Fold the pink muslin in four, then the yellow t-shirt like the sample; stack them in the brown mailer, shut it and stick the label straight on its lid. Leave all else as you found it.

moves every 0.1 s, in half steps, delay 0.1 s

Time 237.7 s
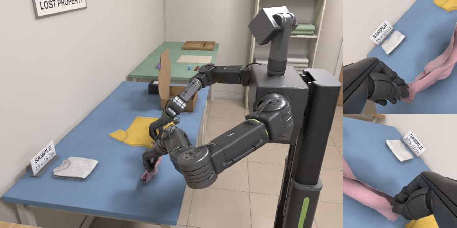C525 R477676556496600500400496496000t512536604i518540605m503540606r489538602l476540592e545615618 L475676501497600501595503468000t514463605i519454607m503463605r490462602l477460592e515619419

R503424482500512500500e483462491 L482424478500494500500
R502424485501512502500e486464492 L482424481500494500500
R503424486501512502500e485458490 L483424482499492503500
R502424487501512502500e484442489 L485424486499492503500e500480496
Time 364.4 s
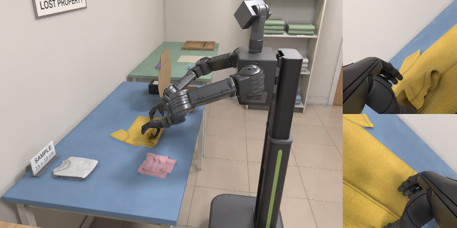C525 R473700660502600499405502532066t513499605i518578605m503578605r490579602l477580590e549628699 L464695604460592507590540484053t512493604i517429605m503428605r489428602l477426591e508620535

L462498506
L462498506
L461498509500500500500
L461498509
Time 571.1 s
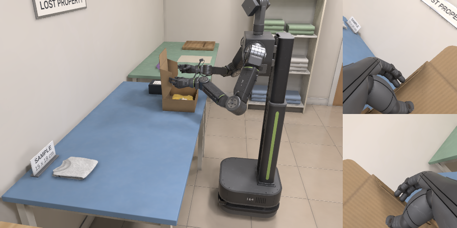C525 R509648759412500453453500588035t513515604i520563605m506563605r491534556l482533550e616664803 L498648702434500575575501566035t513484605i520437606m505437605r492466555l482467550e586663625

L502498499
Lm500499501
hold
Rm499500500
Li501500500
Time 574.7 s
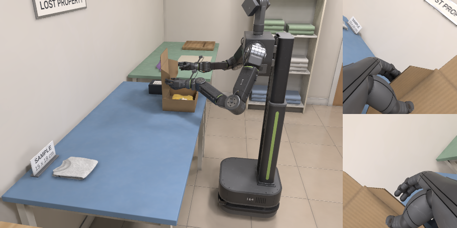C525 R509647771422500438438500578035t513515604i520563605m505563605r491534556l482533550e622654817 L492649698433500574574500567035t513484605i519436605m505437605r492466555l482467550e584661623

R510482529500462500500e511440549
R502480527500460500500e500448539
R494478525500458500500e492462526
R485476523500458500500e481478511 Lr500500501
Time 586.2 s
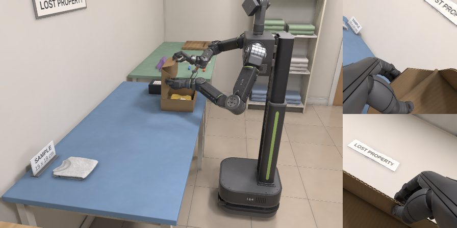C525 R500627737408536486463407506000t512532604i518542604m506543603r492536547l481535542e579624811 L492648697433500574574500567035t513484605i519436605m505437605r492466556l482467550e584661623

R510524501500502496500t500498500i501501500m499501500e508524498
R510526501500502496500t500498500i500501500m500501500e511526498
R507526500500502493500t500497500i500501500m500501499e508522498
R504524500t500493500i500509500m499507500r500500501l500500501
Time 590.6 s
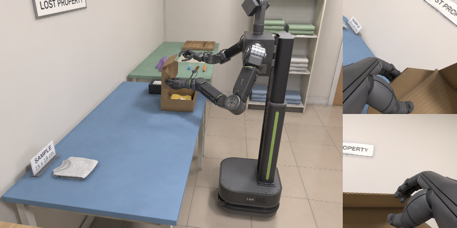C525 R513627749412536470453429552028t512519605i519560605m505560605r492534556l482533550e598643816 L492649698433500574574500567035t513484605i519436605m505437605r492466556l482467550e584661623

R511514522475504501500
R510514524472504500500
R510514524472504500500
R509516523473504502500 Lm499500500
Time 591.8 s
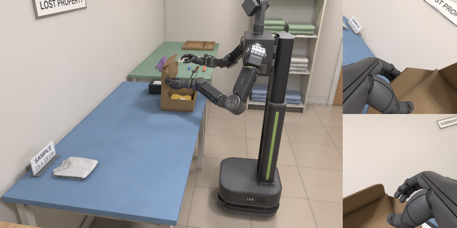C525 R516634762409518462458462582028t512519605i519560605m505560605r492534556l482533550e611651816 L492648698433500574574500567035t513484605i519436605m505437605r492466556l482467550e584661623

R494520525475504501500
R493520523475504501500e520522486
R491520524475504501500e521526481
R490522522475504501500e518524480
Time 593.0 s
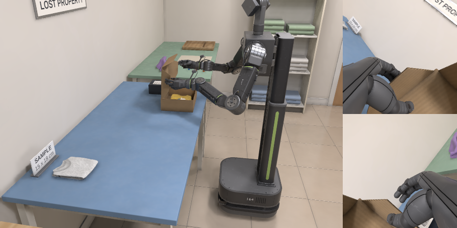C525 R511644773407502463463497593028t512519605i519560605m505560605r492534556l482533550e620661808 L492649698433500574574500567035t513484605i519436605m505436605r492466556l482467550e584661623

hold
R501500502
hold
hold
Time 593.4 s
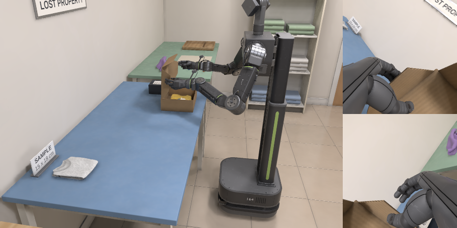C525 R510645774407501463463500593028t512519605i519560605m505560605r492534556l482533550e620663806 L492649698433500574574500567035t513484605i519436605m505437605r492466556l482467550e584661623

R499498498t500506500i500495500m500495500 L502496499500496500500t500495500i500505500m500505500
R493498497e494510482 L502494496500492500500
R487498494498502501500t500506500i500495500m500495500e491516473 L503490493500488500500t500495500i500505500m500505500
R484498493t500505500i500495500m500495500e490518467 L502490492500486500500t500495500i500506500m500499500
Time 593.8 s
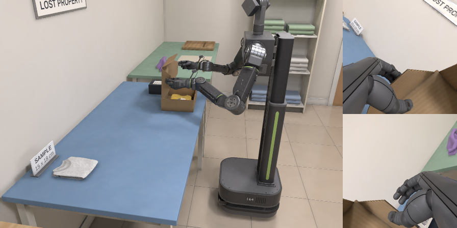C525 R509645773407500463463500593019t512524605i519556605m505555605r492534556l482533550e620663806 L492648697431500572572500569027t513480605i519440605m505440605r492466556l482467550e584662624

R484498493501504502500t500505500i500495500m500495500e488516468 L502488492501486502500t500496500i500505500
R484496493t500505500i500495500m500495500e486516469 L502488492501484502500t500496500i500506500
R484496493t500506500i500495500m500495500e486514469 L502488492500484500500t500496500i500506500
R484496493500502500500t500506500i500495500m500495500e486514469 L502488492500484500500t500495500i500506500
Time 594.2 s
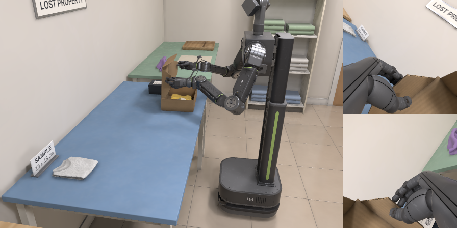C525 R506645772406500465465500594007t512530605i520550606m505549605r492534556l482533550e618666800 L492646695425500566566500575020t513475605i520447606m505439605r492466556l482467550e584663626

R487498494t500506500i500494500m500495500e486508476 L500488493500486500500t500495500i500506500
R490498494500502500500i500494500m500495500e487504482 L501490495500488500500t500495500i500507500
R493498497t501507497i499497498m500497498r500500499e489502490 Lt500495500i500501499
Rt502515494i498495497m499495496r500500497l500500498e494500494 Lt500495500
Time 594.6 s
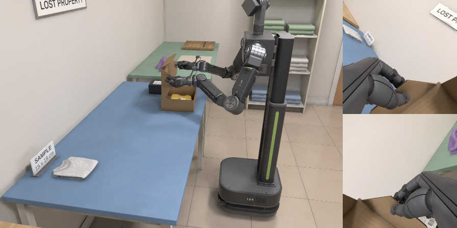C525 R504644771406500466466500594000t512533606i520545606m505545606r492534556l482533550e616668796 L492645694420500560560500580011t513469605i520453606m505439605r492466556l482467550e583664629

Rt502520491i498493496m499493495 Lt500495500
Rt502518492l501500498 Lt500497499i500503500m500502500
Ri499491496m500491495r500500498l501501498 Lt501492496i499507498m500505498r500500498l500500498
Rm500491496r500500498 Lt501486493i498511496m500508497
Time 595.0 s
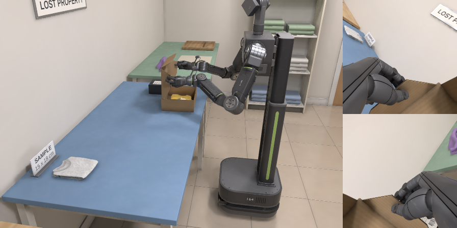C525 R503644771406500466466500594000t513535604i520546605m505546605r492534553l482533548e616668795 L492644694419500559559499581007t513465605i520452606m505440605r492466556l482467550e583665630

Rr500500498l500500498 Lt502485493i498511496m500507498r500500497l501500498
Ll501500498
Rr500500498l500500498 Lr500500498
Li497512495r500500498l500500498
R502498499 Li497513495m500501499r500500498l500500498
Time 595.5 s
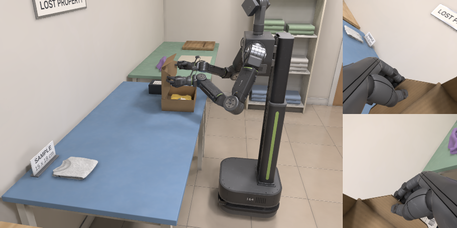C525 R503645771406500466466500594000t513535604i521545605m506545605r492534550l482534545e616668795 L492645694419500559559499581000t513463603i521453606m505448603r492466552l483467547e583665630

Rr500501498l500501499
Lm500501500r500500498l500500498
hold
L503498501
Lr500499498l500499499
Rr499501499l500500499
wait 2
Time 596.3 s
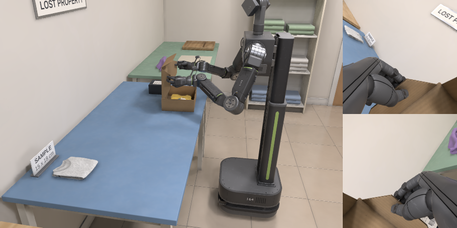C525 R503645771406500466466500594000t513535604i521545605m506545605r492535547l482535543e616668795 L492645694419500559559499581000t514464603i522453606m505449603r492466548l482466543e583665630

L503498501
R502498499500502500500 L503498501499498503500t501487495i495513495r499499499l500499499
R503498498500504500500 L504498502
R502498496 L505498504498496501500
R503498493498506501500 L505498504500494500500
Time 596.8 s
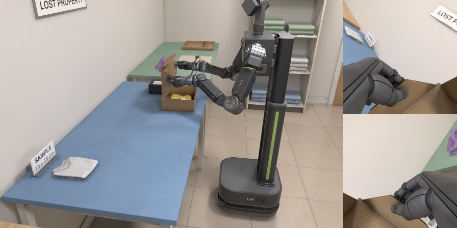C525 R503644771405500468468500595000t513535604i521545605m506545605r491535547l482535543e615668794 L492644694419500558558500581000t513464604i520453606m505449603r491465547l482465543e584665630

R502498492499506503500 L505498509500494500500
R503498489501508502500 L506498510500494500500
R503498489500508500500 L507498512498492501500
R503500486500508500500 L509500511498492501500
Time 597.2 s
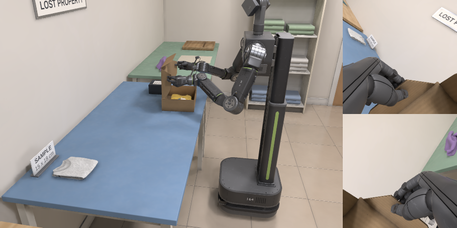C525 R503644770404500471471500596000t513535604i521545605m506545605r491535547l482535543e615670791 L492644695416500555555500584000t513464604i519453606m505449603r491465547l482465543e583666633

R503500486500506500500 L508500514500492500500
R505500485500506500500 L508500514500492500500
R502498485500506500500 L508498514500494500500
R502498485500506500500e491504485 L508498514498494501500e505512527
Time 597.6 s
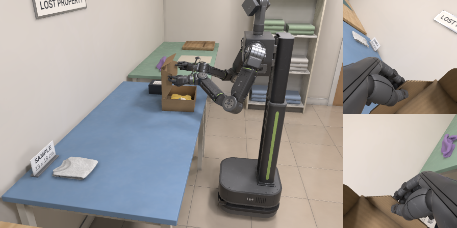C525 R504645768403500475475500597000t513535604i521545605m506545605r491535547l482535543e614671788 L494644697414500550550500586000t513464604i519453606m505449603r491465547l482465543e584668637

R502498485500506500500e490502487 L508500514e507512528
R502500485 L508500514500496500500e509512527
R502500485 L508500514500496500500e508510525
R504500484501502502500 L508500514e507508524
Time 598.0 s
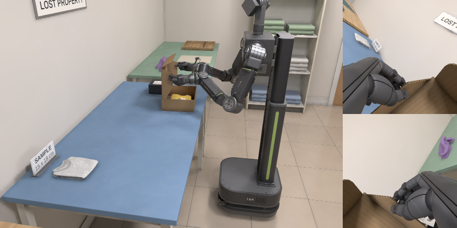C525 R504645765402500479479500598000t513534605i521545605m506545605r491535547l482535543e613672785 L495644700412500548548500588001t513464604i519453606m505449603r491465547l482465543e585670642

R504500484 L508500514e507508524
R505502485500502500500 L508502514500498500500e509508523
R506502487500502500500 L510502513e510508524
R509504488500502500500 L512504512500498500500t501487495i497515494r500499500e512508521
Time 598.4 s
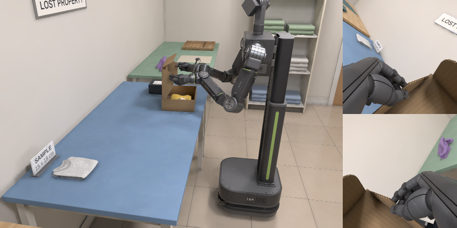C525 R504645763402500480480500598000t513534605i521545605m506546605r491535547l482535543e612672783 L496645702411500546546500589001t513464604i520452606m505449603r491465547l482465543e586671646

R510504489 L513504506e515508514
R511506491 L514506503e518508510
R512506493 L513508502
R512508493 L513510502
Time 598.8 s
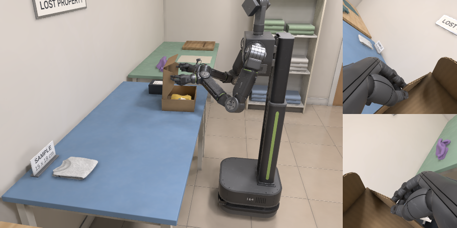C525 R506646762402500482482500598000t513534605i521545605m506547605r491535547l482535543e613673781 L498645702411500545545500589002t512465604i518452607m505449603r491464547l482465543e589673649

R513508495 L513510502
R511508496 L513510502
R510508494 L513510502
R510508494t503519492m498489494r500501500 L512510500
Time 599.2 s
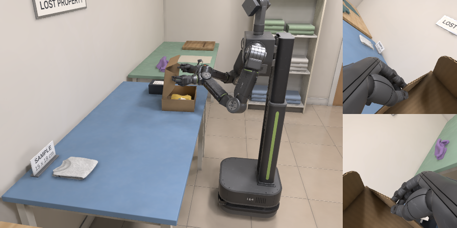C525 R508647762402499482482500598000t513534605i521545605m506547606r491535547l482535543e615673781 L500646702411499545545500589002t512465604i518452607m505449603r491464547l482465543e591673649

R510508494 L512510500
R511510496 L513510502
R511510496 L513510502
R511510496 L513512502
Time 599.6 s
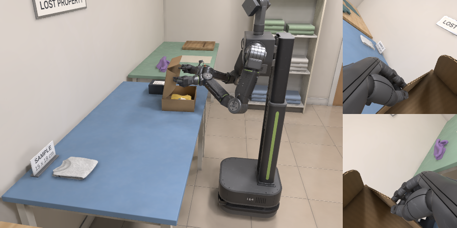C525 R510648761402499482482500598000t513534605i521546605m504547605r491536547l482535543e617674781 L502648702411499545545500589002t512465604i518452607m505449603r491464547l482465543e593674648

R511510496 L510512501
R511510496 L510512501
R511510496 L510510501
R510508494 L510510501
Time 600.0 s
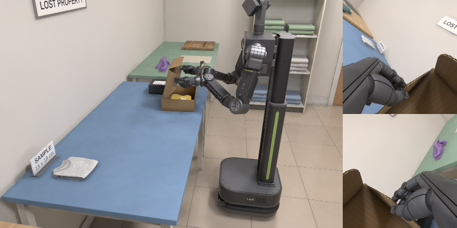C525 R512649761402499482482500598000t513534605i521546605m504547605r491536547l482535543e620674781 L504649702411499545545500589002t512465604i518452607m505449603r491464547l482465543e595674647

R509508495 L508510502
L505508501
hold
Lt501487495i499516493
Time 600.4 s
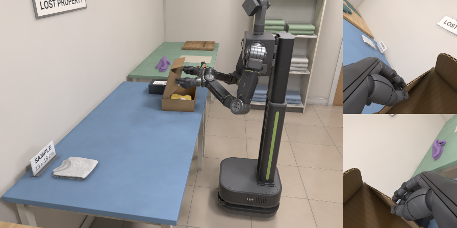C525 R514650761402499482482500598000t513534605i521546605m504547605r491536547l482535543e621675781 L505650702411499545545500589002t512465604i518451607m505449603r491464547l482465543e597675647

R501502497
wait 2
R502504496 L503504501
R505506497i496490496 L505508501
R507510496 L508510502
R508510498 L508512502
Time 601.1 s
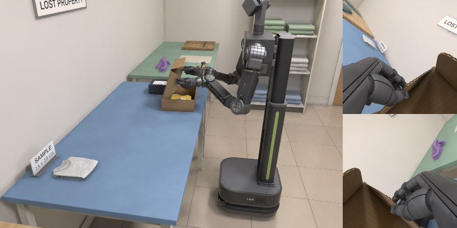C525 R514651761402499482482500598000t513534604i520546605m504547605r491536547l482535543e622675781 L506651702411499545545500589002t512465604i519451606m505449603r491464547l482465543e597675646

R508512498499496498500 L508512502
R508512498 L508512502
R507514496 L509514504
R507514496i499491497 L509514504
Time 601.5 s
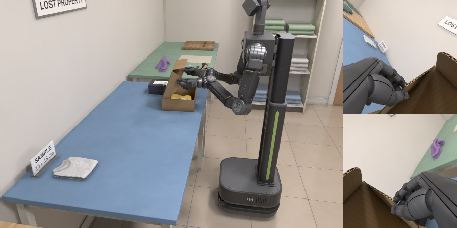C525 R516652760402499481481500598000t513534604i519546605m504547605r491536547l482535543e624675782 L508652701411499545545500589002t512465604i519451606m505449603r491464547l482465543e599675646

R507514496500496496500 L508516502
R507514496 L508514502
R507514496t502518493i499490496m501488494 L507516503
R507514496 L508514502e515504502
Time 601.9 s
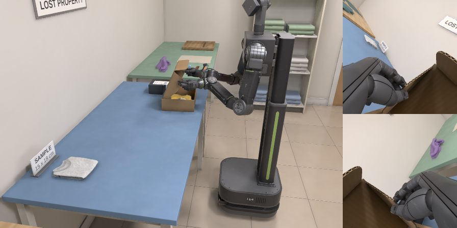C525 R518654760402500481481500598000t513534604i519546605m504547605r491536547l482535543e626675782 L510654701411499545545500589002t512465604i519451606m505449603r491464547l482465543e600675645

R507512496 L508516502e519504505
R507510496499496498500t500519492i497490496m497490495 L508514502498502497500e519504505
R507510496 L508514502e516502504
R507512496501496497500 L507514500500502496500e515502502
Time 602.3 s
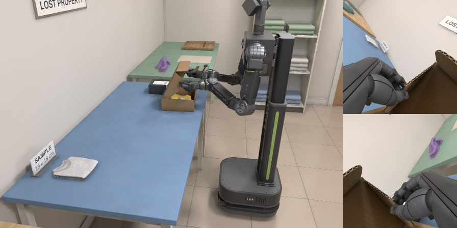C525 R519656760402501480480501598001t513533605i520546605m507547606r491536547l482535543e627675782 L511656701411500545545500589002t512465604i519451606m505449603r491464547l482465543e603676646

R507514496500496496500 L507514500500502496500e515502502
R507514496t503519492m499489494 L507514500
R507514496 L508514502500504496500
R509512495500498496500e506498510 L508514502
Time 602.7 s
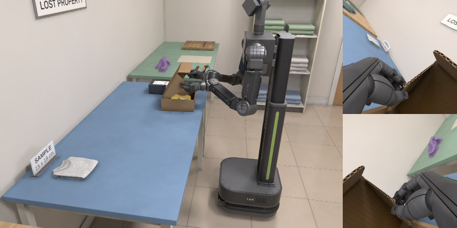C525 R520658760402502480480501598000t512534605i520546605m506547606r491536547l482535543e629675783 L513658701411501545545500589002t512465604i519451606m505449603r491464547l482465543e606676646

R509512495e506498510 L505514501500504496500
R507512496500496496500 L505514501
R508512498500496496500 L507514500498502497500
R508512498 L508514502498502497500
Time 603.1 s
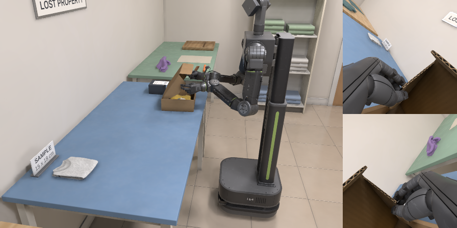C525 R522660760402503479479501598000t512534605i520546605m506547606r491536547l482535543e630675784 L514660701411503546546499589002t512465604i519451606m505449603r491464547l482465543e608676645

R507512496 L508514502
R507512496500496496500 L507512500500504496500
hold
Rt505519492i498490496
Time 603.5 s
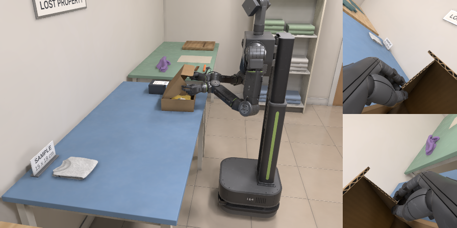C525 R523662760402505479479502598000t511534605i520546605m506547606r491536547l482535543e632675784 L515662701411504546546498589002t511465604i519451606m505449603r491464547l482465543e609676645

Lt503488495
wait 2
L501502502
R502504496 L504506502499502498500
R505508497 L505510501498502497500
R505512497500496496500 L505512501
R506512499 L507512500499504494500
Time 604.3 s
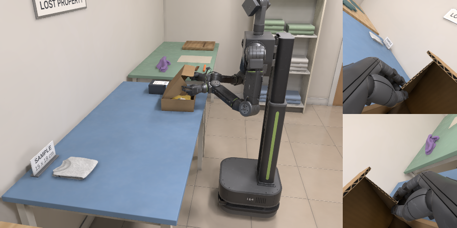C525 R524663759402505478479502598001t512534605i520546605m506547606r491536547l482535543e633675784 L516663701412505546546498589003t512465604i519451606m505449603r491464547l482465543e610676644

R506512499499496494500 L507514500
R505512497499496494500 L507514500499504494500
R505514497 L505514501
R505514497501496495500t505519492m498488493 L505514501499502494500
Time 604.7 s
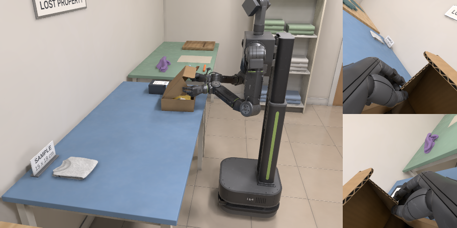C525 R525665759403507477478503597001t512534605i520546605m506547606r491536547l482535543e634675785 L517665701412507547547498588003t512465604i519451606m505449603r491464547l482465543e611676644

R505514497500496493500 L504516500499504494500
R505514497 L504516500500504493500
R505514497499496494500 L504514500
R505514497499496494500 L504514500499502494500
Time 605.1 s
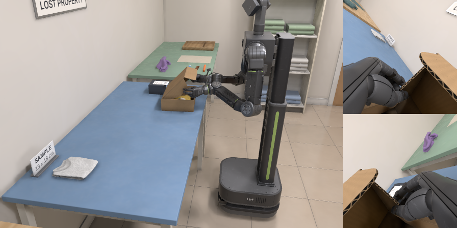C525 R526667759403510477477503597000t512534604i520547605m502546604r491536547l482535543e635674785 L518667700413510548548497588003t512465604i519451606m505449603r491464547l482465543e612676643

R506514499499496494500 L505516501499504494500
R504514500499496494500 L505516501499504494500
R504514500 L505516501499504494500
R503512498499496494500 L503514501
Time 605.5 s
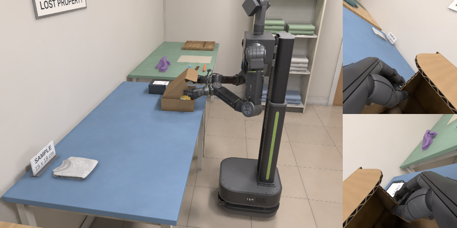C525 R526670759404512476476505597000t512534604i520547605m502546604r491536547l482535543e636674786 L519670700413512549548495587003t512465604i519451606m505449603r491464547l482465543e613676642

R503510498 L503512501500502496500
hold
R502504499
hold
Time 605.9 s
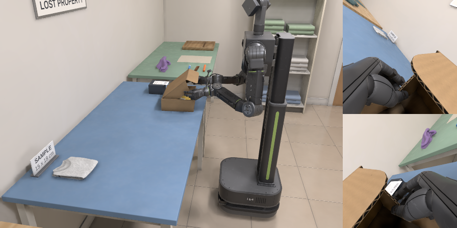C525 R527671759404514475475505597000t512534605i520547605m502546604r491536547l482535543e637674786 L519671700414514549549495587003t512465604i519451606m505449603r491464547l482465543e613676642

hold
Rt502510497i499494498m502494497
Rt500499500i500499500m500499500
Ri500501500m499501500
Rt500499500i500502500m499502500
Rt500499500m499503500
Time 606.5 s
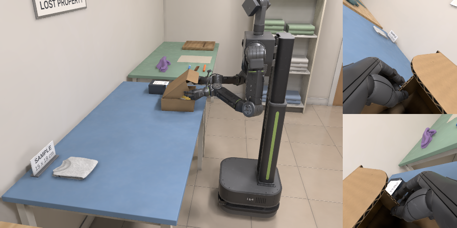C525 R527672759404515474475506597003t512531605i520548606m502546605r491536547l482535543e637674786 L519672700414514549549495587002t512465604i519451606m505449603r491464547l482465543e613676642

Rt500498500i499501499m499503500
Rt500491499i500507499m500509500r500498502l500499503
Rt501486500i499514499m501514501r500498503
Rt501482500i500520498m502518501r500499505l501499505
